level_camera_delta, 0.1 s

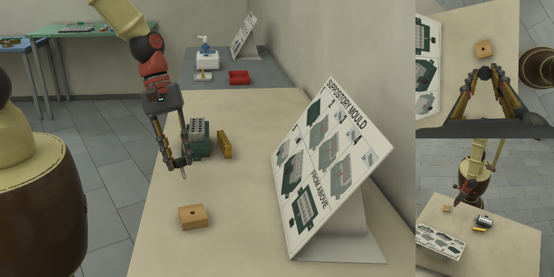R -79 422 741, 24 92 -30, -97 24 -4, 31. Base. Camera 1426, -1 45 90, 100 2 0

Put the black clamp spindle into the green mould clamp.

R489499526489487493489 B500500500
